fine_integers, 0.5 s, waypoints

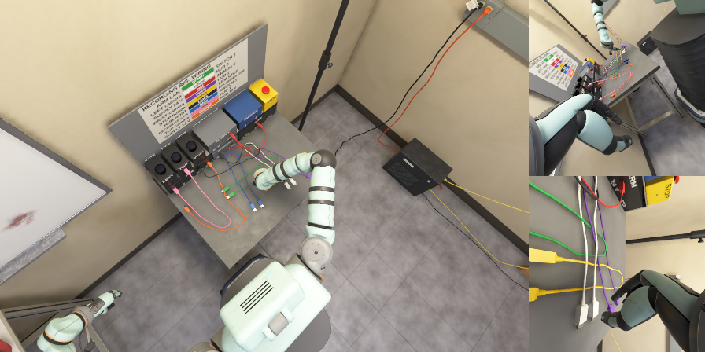R 368 -448 67, -50 -28 -82, 49 -87 0, 13, tips 13 21 104, 13 57 106, 5 37 62. L 411 369 236, 0 0 -100, -26 97 0, 13, tips 13 -22 104, 13 -57 105, 5 -37 62. Base. Camera 158 -14 1304, 22 -27 -94, -68 -73 6
36777,-44798,6666,27717,7185,-8739,1279,1289,2115,10437,1317,5657,10565,510,3651,6246,41124,36852,23557,4073,-31133,3,1260,1267,-2162,10413,1258,-5708,10536,488,-3657,6193,0,0,0

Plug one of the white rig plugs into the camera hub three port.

34675,-47992,5073,29903,451,-9461,1265,1301,2113,10435,1308,5661,10563,508,3638,6241,41163,36869,23629,4068,-31138,22,1255,1243,-2199,10414,1245,-5675,10533,477,-3680,6209,5,12,1
